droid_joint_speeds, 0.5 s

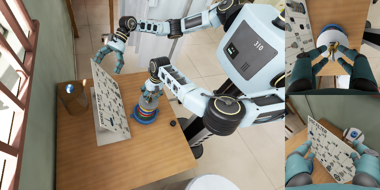R joints 38 31 -25 82 -111 63 -124, 645 -166 325, 51 60 -62, 76 -66 -1, 99, tips 19 -58 131, 19 58 131, -19 58 131, -19 -58 131. L joints 80 6 -102 82 -99 76 -100, 433 -43 211, 0 0 -100, -100 -4 0, 25, tips 19 20 131, 19 -21 131, -19 -19 131, -19 22 131. Torso joints 876. Base. Camera 648 371 848, -22 -54 -81, -97 20 13

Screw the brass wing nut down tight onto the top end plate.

[0.00, 0.00, 0.00, 0.00, 0.00, 0.00, 0.00, 0.11, 0.000, 0.000, 0.000, 0.000, 0.000, 0.000, 0.000, 0.000, 0.000, 0.000, 0.000, 0.000, -0.07, 0.01, 0.09, 0.00, -0.07, 0.06, 1.95, 0.76, 0.000, 0.000, 0.000, 0.000, 0.000, 0.000, 0.000, 0.000, 0.000, 0.000, 0.000, 0.000, 0.000, 0.000, 0.000, 0.000]
